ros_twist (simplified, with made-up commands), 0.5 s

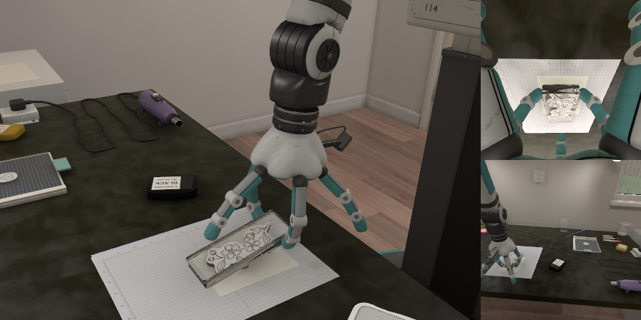R 588 52 41, 11 1 -99, 83 55 10, 158, tips 0 -118 127, 109 -36 131, 22 29 149, -67 92 131, -34 -12 148. Camera 958 495 428, -50 -74 -44, -83 56 0

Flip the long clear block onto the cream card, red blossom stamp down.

twist: {linear: {x: -0.009, y: -0.001, z: -0.037}, angular: {x: 0.00, y: 0.00, z: 0.00}}
gripper: {position: 0.158}
thumb: {thumb_x: 0.000, thumb_y: 0.000, thumb_z: 0.000}
index: {index_x: 0.000, index_y: 0.000, index_z: 0.000}
middle: {middle_x: 0.000, middle_y: 0.000, middle_z: 0.000}
ring: {ring_x: 0.000, ring_y: 0.000, ring_z: 0.000}
little: {little_x: 0.000, little_y: 0.000, little_z: 0.000}
